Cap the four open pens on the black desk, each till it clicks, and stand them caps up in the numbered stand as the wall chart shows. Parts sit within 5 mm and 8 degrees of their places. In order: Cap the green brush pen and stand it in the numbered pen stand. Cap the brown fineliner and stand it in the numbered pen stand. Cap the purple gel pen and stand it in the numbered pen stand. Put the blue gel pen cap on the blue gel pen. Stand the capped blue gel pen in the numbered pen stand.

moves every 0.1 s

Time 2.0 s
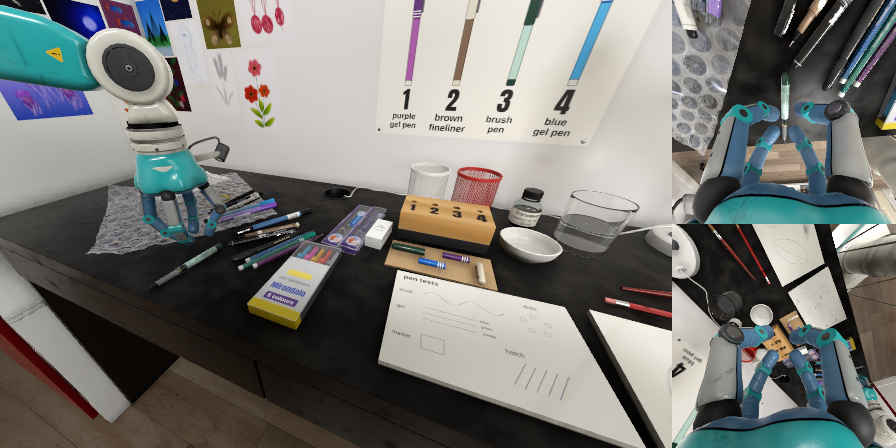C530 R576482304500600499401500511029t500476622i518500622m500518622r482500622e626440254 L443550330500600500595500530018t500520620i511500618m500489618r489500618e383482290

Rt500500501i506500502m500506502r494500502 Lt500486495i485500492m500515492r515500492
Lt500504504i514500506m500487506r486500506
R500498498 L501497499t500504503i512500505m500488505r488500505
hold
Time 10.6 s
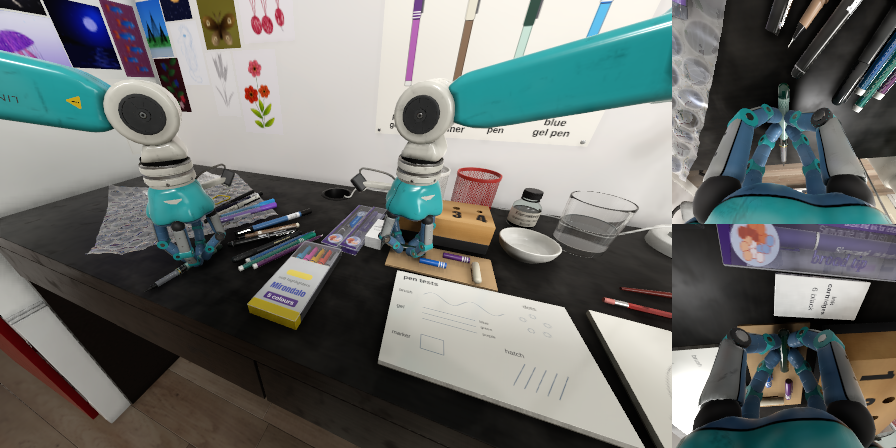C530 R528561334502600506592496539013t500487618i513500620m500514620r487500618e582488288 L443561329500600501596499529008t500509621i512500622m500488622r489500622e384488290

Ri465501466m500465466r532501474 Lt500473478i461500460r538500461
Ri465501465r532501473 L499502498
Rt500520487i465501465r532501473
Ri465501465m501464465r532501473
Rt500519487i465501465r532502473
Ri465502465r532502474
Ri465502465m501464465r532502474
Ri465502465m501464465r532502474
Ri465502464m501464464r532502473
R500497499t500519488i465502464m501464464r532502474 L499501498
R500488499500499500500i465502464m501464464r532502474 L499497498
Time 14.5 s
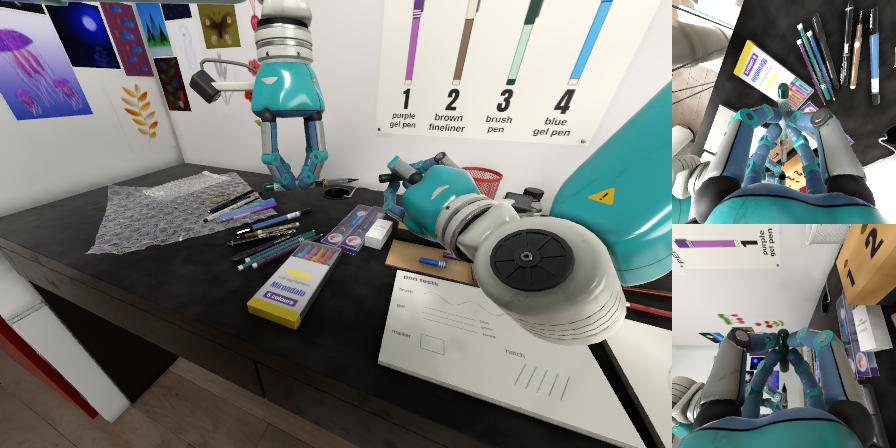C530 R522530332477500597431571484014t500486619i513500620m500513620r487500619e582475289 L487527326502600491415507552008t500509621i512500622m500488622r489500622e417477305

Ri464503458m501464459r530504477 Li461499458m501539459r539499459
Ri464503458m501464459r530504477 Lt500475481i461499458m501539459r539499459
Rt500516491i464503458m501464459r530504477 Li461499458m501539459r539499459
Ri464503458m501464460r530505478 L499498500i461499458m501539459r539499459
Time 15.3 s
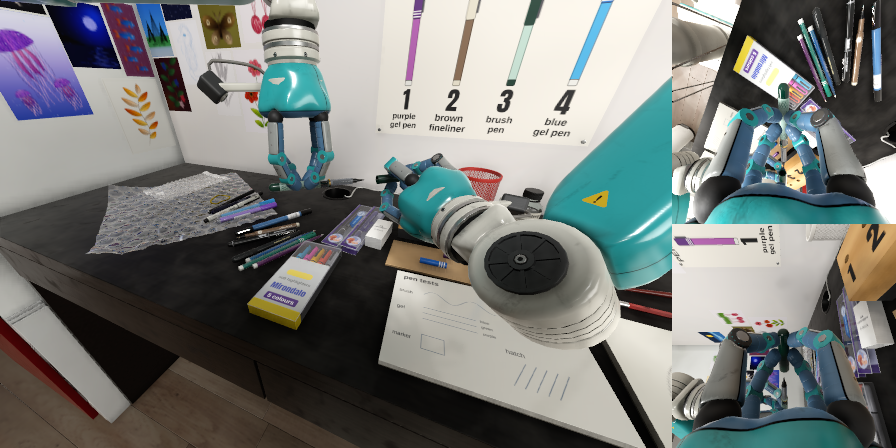C530 R522530332478500597431571484014t500486620i513500620m500513620r487500619e581476289 L489527326502600491415507552008t500509621i512500622m500488622r489500622e419477305

Ri465503459m501464460r530505478 L512497501i460498458m501539459r539498459
Ri465503459m501464460r529505478 L512498500i460498458m501539459r539498459
Ri465503459m501464460r529505478 L512499501i460498458m501539459r539498459
Ri465503459m501464460r529505479 L514498502i460498458m501539459r539498459
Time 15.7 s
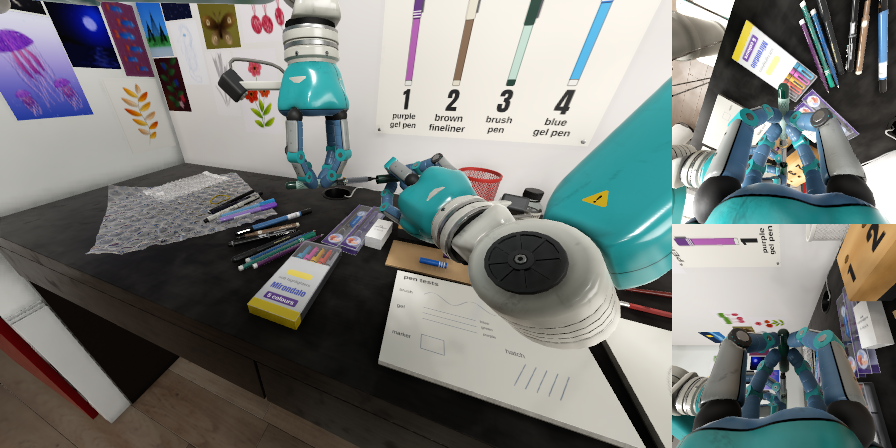C530 R522530332478500597431571484014t500486620i513500620m500513620r487500619e581476289 L493527327502600491415507552008t500509621i512500622m500488622r489500622e424476306

Rt501515491i465503458m501464459r529505478 L516498503t500475482i460498458m501539459r539498459
Ri464503458m501464459r529505478 L518499503i460498458m501539459r539498459
Ri464503459m501464459r529505479 L520499504i460498458m501539459r539498459
Rt501515492i464503459m501464459r529505479 L520498504i460498458m501539459r539498459
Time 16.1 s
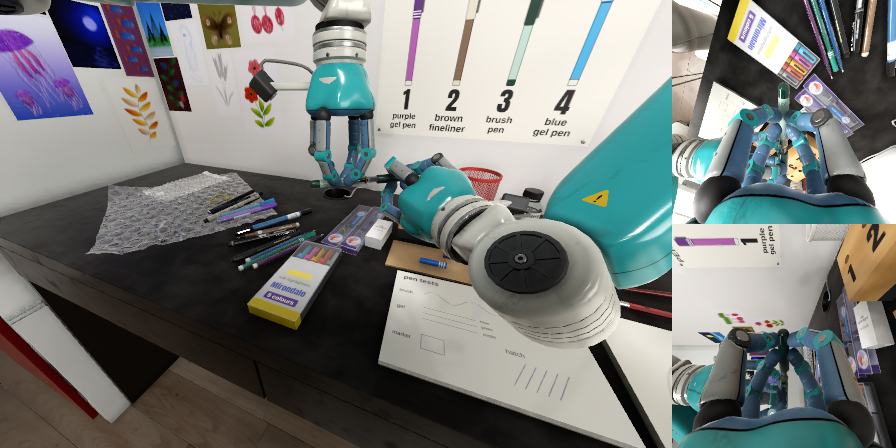C530 R522530332478500597431570484014t500486619i513500620m500513620r487500619e581476289 L502527329502600491415507552008t500510621i512500622m500488622r489500622e432476306

Ri464503458m501464459r529505479 L518498504i460498457m501539459r539498459
Ri464503457m501464458r529505479 L516498503i460498457m501539459r539498459
R498499498500499500500i464503456m501464459r529505479 L514498503i460498456m501539459r539498459
R495498497i464503455m502464459r529505479 L513498501i460498456m501539459r539498459
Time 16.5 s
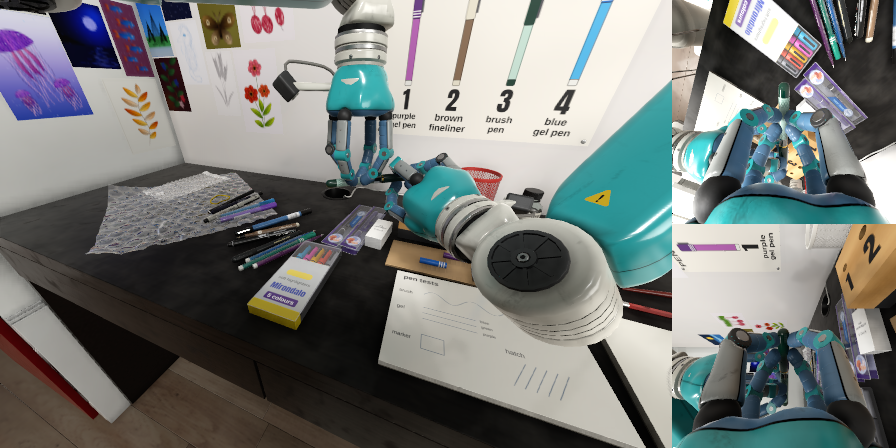C530 R524530333479500598431571486014t500486620i513500620m500513620r487500619e582476289 L507528330501600490415506552008t500510621i512500622m500488622r489500622e440476306

Ri464503455m502464459r529505479 L510497500i460498456m501539458r538498459
Rt500523481i466500468m500466468r533500471 Lt500472475i461500459m500539460r538500460
hold
hold
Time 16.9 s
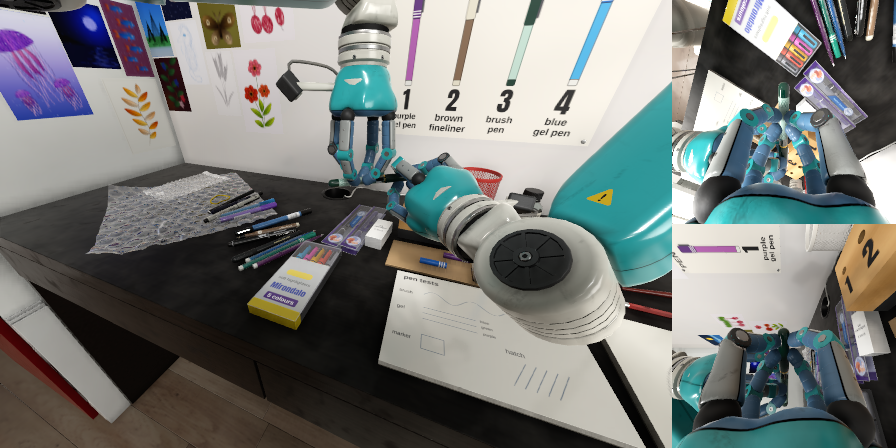C530 R524530333479500598431571486012t500487618i513500620m500513620r487500619e582475289 L507528330500600491415505552008t500509621i512500622m500488622r489500622e441476306

Rt500522484 L501497498
L495497497
L491497496
L490498496
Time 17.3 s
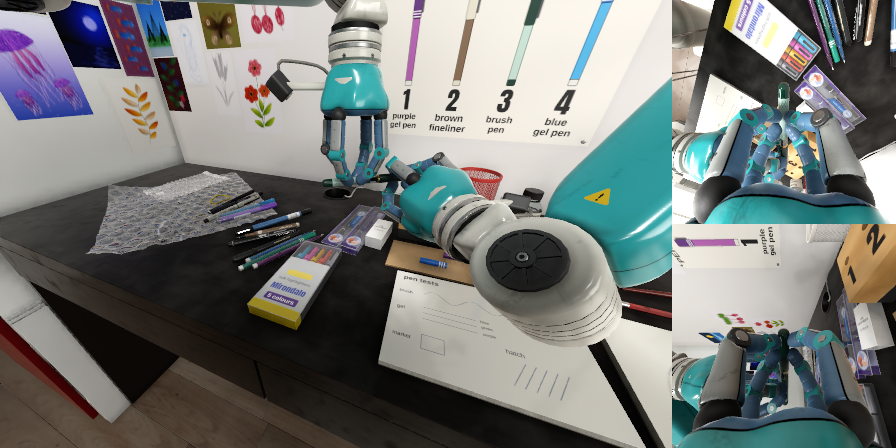C530 R522530332477500597431570484012t500488618i513500620m500513620r487500619e581475289 L505527330502600491415506552008t500509621i512500622m500488622r489500622e437476306

L492498497
hold
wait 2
Lt500485490i476500483m500524483r524500483
Lt500500501i499500500m500501500r501500500
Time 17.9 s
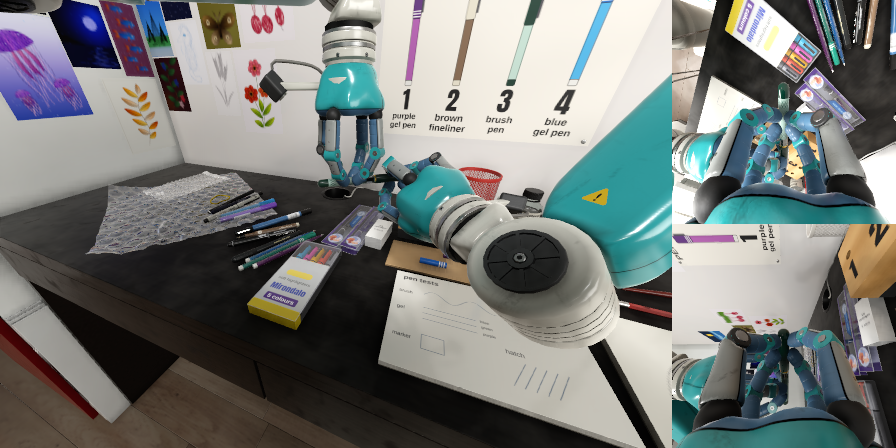C530 R521530331477500597431570483013t500488618i513500620m500513620r487500619e581476289 L504527329503600491415507552008t500509621i512500622m500488622r489500622e435476306

Lt500502500i501500500m500499500r499500500
Lt500503500i503500500m500497500r497500500
Lt500503499i503500499m500497499r497500499
Lt500509501i509500500m500493500r491500500
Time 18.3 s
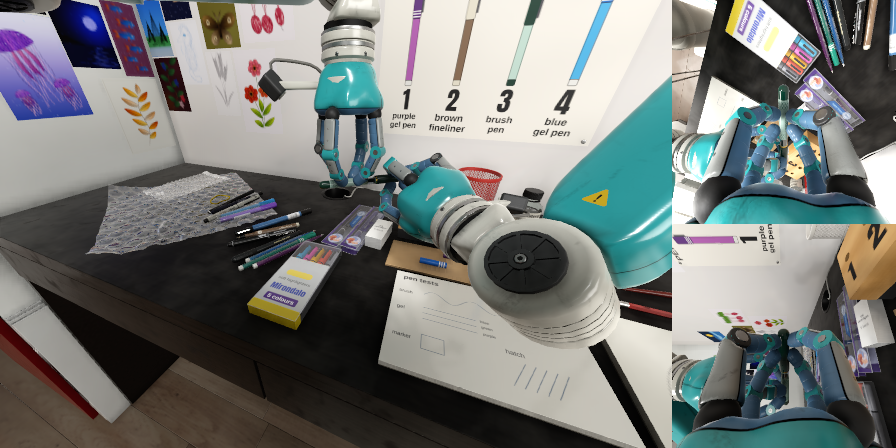C530 R521530332477500597431571484013t500488618i513500620m500513620r487500619e581476289 L503527329502600491415507552014t500513621i514500622m500485622r486500622e435476306

Lt500510501i511500500m500492500
Li508500501m500493501r492500501
Lt500504501
Lt500502501i501500501
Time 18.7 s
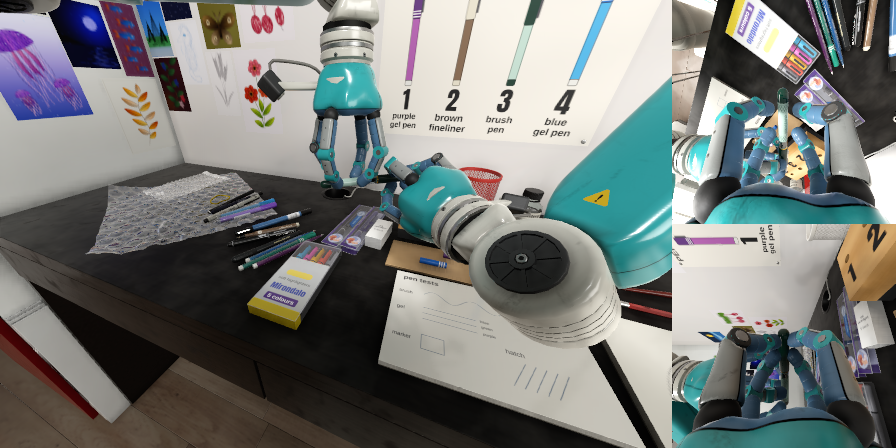C530 R522530332477500597431571484012t500488618i513500620m500513620r487500619e581476289 L503527329502600491415507552032t500522622i524500623m500477623r477500623e435476306

hold
hold
L499493499
L498483499
R504496501500500499500 L494478500500506500500
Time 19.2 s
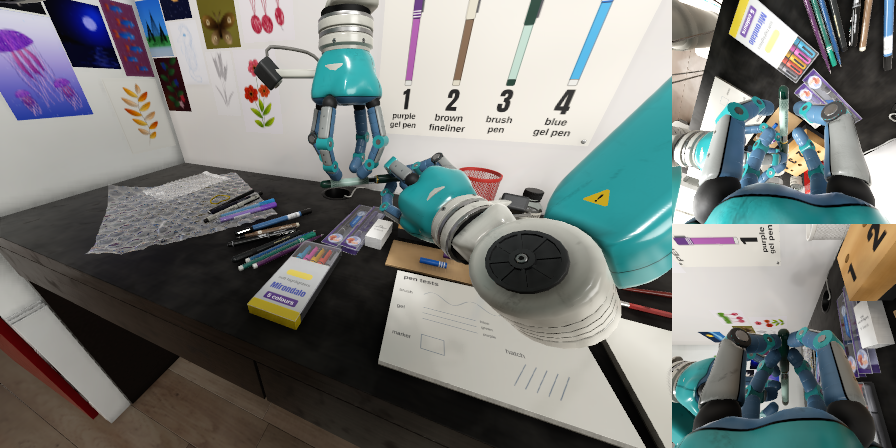C530 R522530332477500597431571484012t500488618i513500620m500513620r487500619e581476289 L503523329502600491415507553033t500523623i524500623m500477623r477500623e434474306

R512490504501501496500 L490479502501516499500
R519486507501505487500 L486488506502527498500
R520484507501510473500 L485502509502537497500
R520483507501514462500e483467502 L484513511501542497500
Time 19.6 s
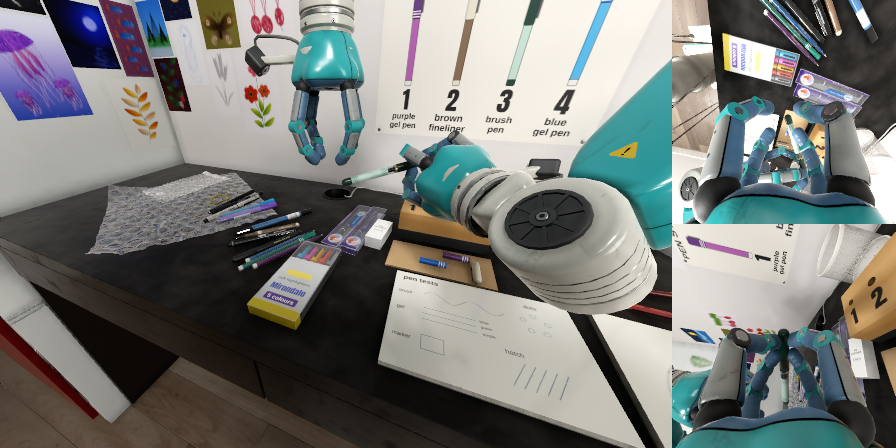C530 R530525335487503599452587491012t500488618i513500620m500513620r487500619e582468289 L497521332502600493447507584033t500523623i524500623m500477623r477500623e430472307

R520483508499515457500e476465501 L484516512501544497500
R520483508496514456500 L484516512502545497500
R520484507493514456500 L485516511503545497500
R521485509490513456500 L485516511502545497500
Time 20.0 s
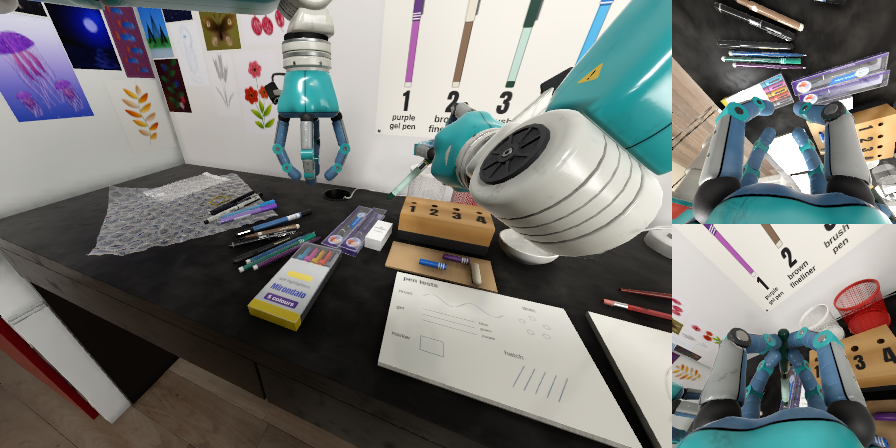C530 R539519339512510599514598488012t500488618i513500620m500513620r488500618e573454289 L490529338501600495510505599033t500523623i524500623m500477623r477500623e426476306

R520486512488512457500 L485515512502545497500
R518491515487511461500 L484515512502545498500
R515498519487509466500e488495498 L485516511502545498500
R512503521490506477500e500508502 L485516511502545498500
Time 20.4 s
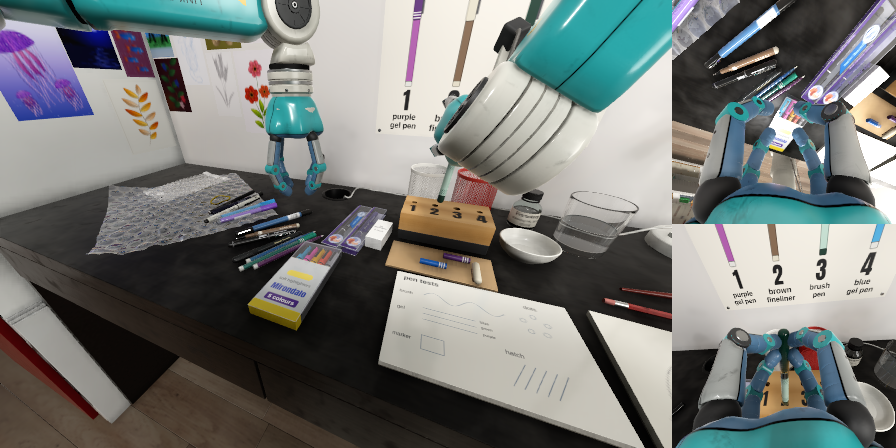C530 R547516346533515593559574467012t500488618i513500620m500513620r488500618e566445287 L483536343501600497569502572033t500523623i524500623m500477623r477500623e422479306

R510506520495503489500e510515504 L485516511502545499500
R507503515e512512503 L485515511502545499500
R503501506e507508502 L485516511501545499500
L485514511501544499500
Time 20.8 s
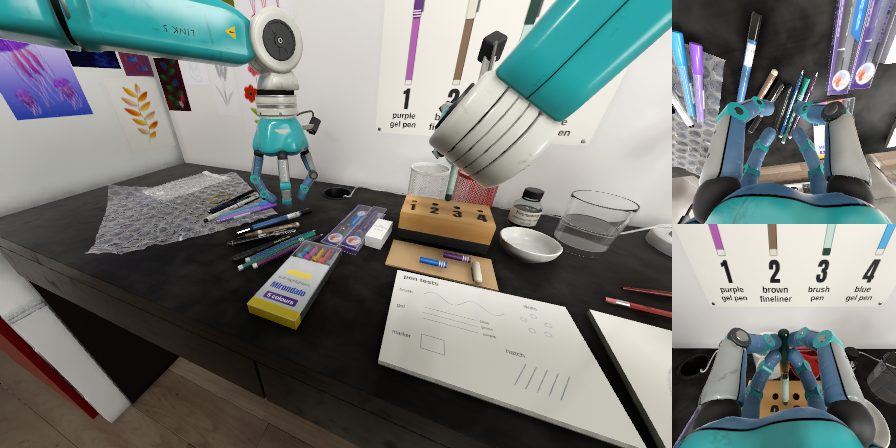C530 R549518352535516592562570464012t500488618i513500620m500513620r488500618e569450288 L477543348500600498599500514033t500523623i524500623m500477623r477500623e419482305

L486514510502542499500
L488513509502535500500
L490509508501525500500
L494505504500516500500
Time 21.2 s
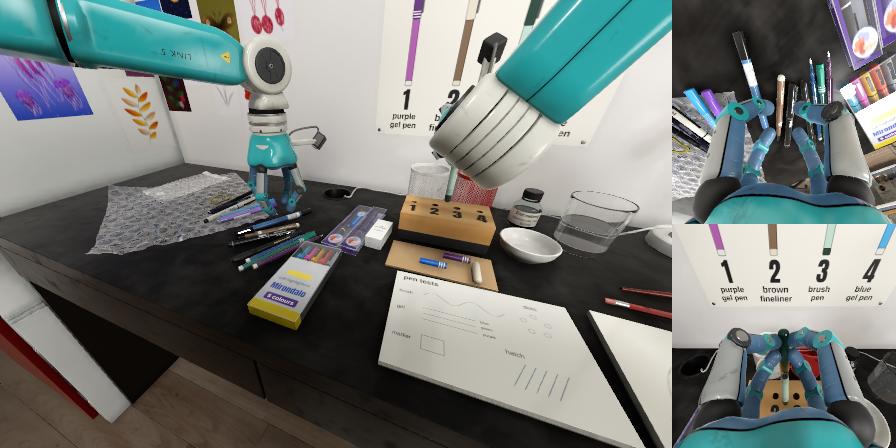C530 R549519352535516592562570465012t500488618i513500620m500513620r488500618e569450288 L472549352500600500595500469033t500523623i524500623m500477623r477500623e418484304

L497501501
hold
hold
R505500502498501502500
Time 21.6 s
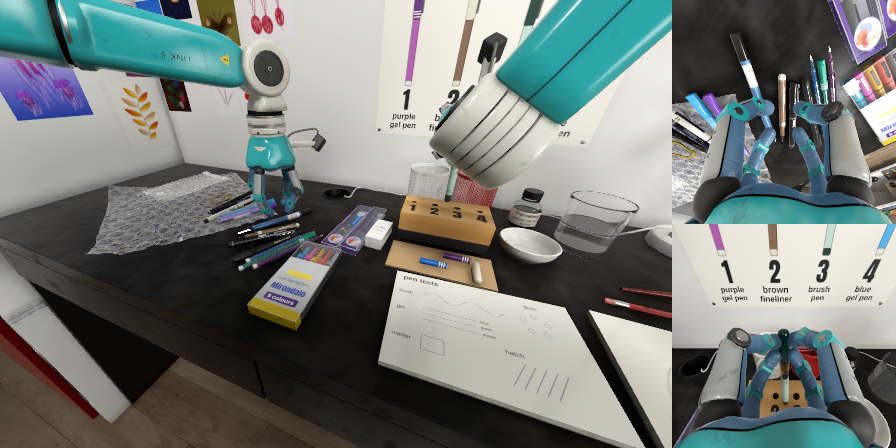C530 R549519352535516592562570464012t500488618i513500620m500513620r488500618e569450288 L472549353500600500594500466033t500523623i524500623m500477623r477500623e418484304

R510501504496501504500e518501499
R514501507494501504500e527502498
R514502508493500504500
R511501508494500503500
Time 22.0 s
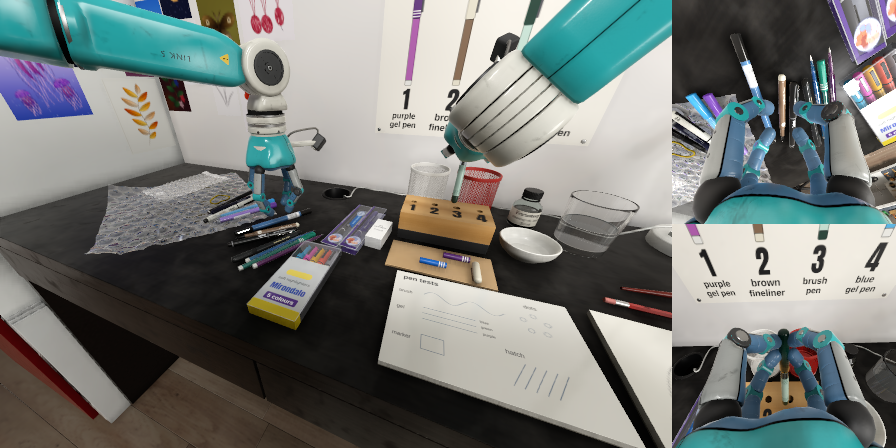C530 R555520355535526590558570457012t500488618i513500620m500513620r488500618e578450287 L472549353500600500594500466033t500523623i524500623m500477623r477500623e418484304

R509501505495500502500
R506502503 L500499499
R504503502498500501500
R502505502
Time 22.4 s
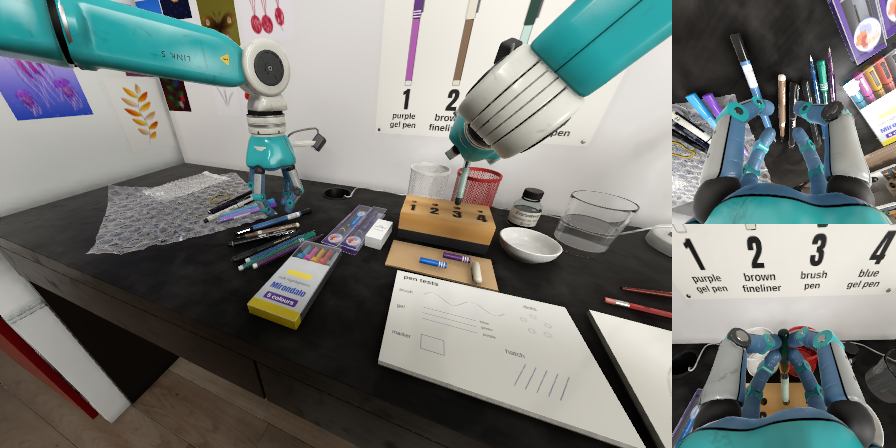C530 R557522357534531589556569454012t500488618i513500620m500513620r488500618e580450287 L472549353500600500594500466033t500523623i524500623m500477623r477500623e418484304

R502504502500500500500
R502503503
R502501503501500500500i467500469m500466467r532500472
R499500498505500498500
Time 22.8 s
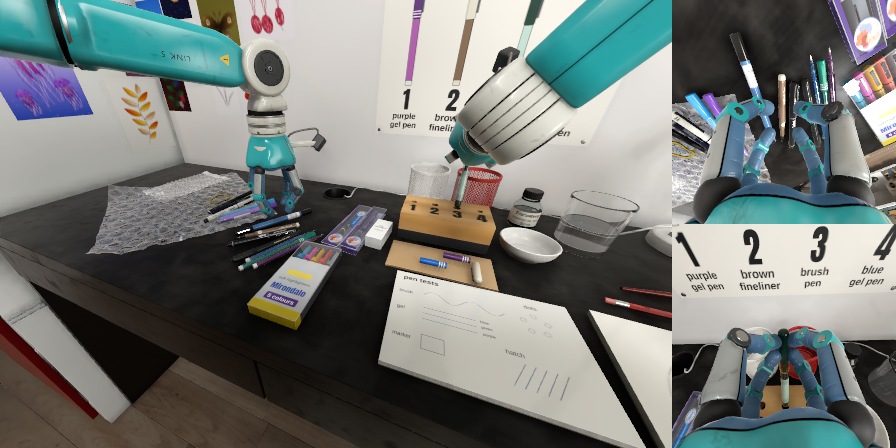C530 R558524358535530589557569455012t500488618i513500620m500513620r488500618e580452287 L472549353500600500594500466033t500523623i524500623m500477623r477500623e418484304

R496500491509500496500
R494501485513500495500e493519505
R494501482516500494500e497526505
R493503480517500493500e491529505 Le500501500
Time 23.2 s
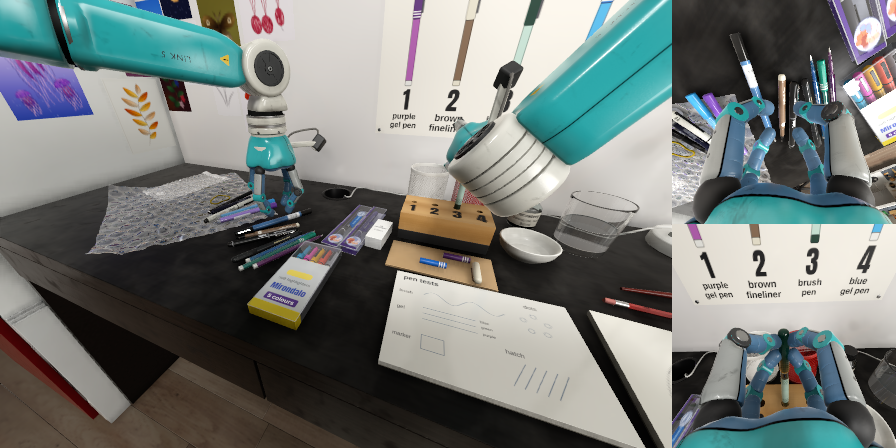C530 R556524352536509593562572469012t500488618i513500620m500513620r488500618e578459289 L472549353500600500594500466033t500523623i524500623m500477623r477500623e418484304

R493503481516500494500
R494501488510500496500
hold
hold
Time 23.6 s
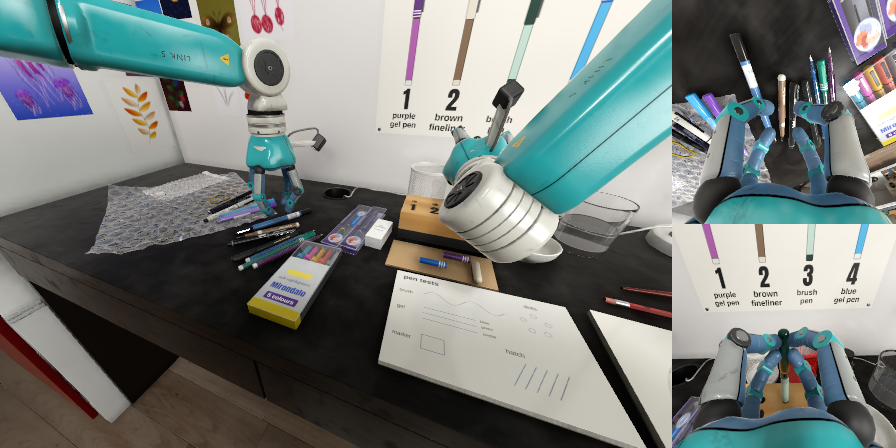C530 R554524348536496593566572478012t500488618i513500620m500513620r488500618e574466290 L472549353500600500594500466033t500523623i524500623m500477623r477500623e418484304

hold
R500505498
R500512498
R500514498
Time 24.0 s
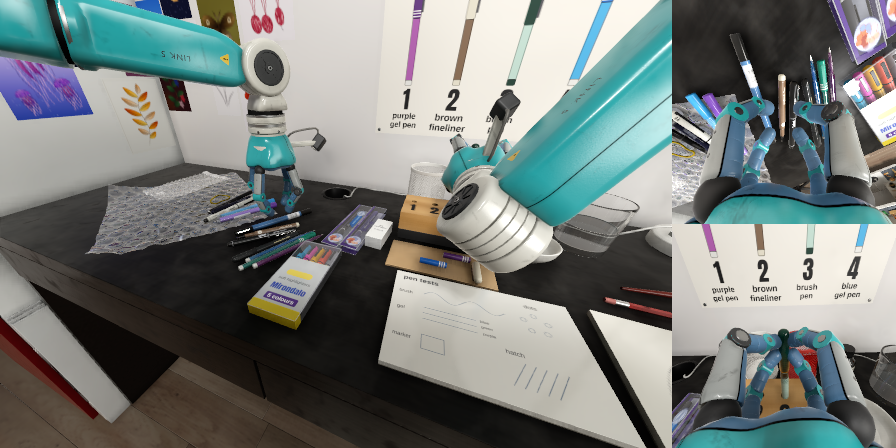C530 R554528348536496593566572478012t500488618i513500620m500513620r488500618e574468290 L472549353500600500594500466033t500523623i524500623m500477623r477500623e418484304

R500512499
R499507498
hold
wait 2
Rt500511493i480500487m500479486r519500488 Lt500495500i495500500m500505500r504500500
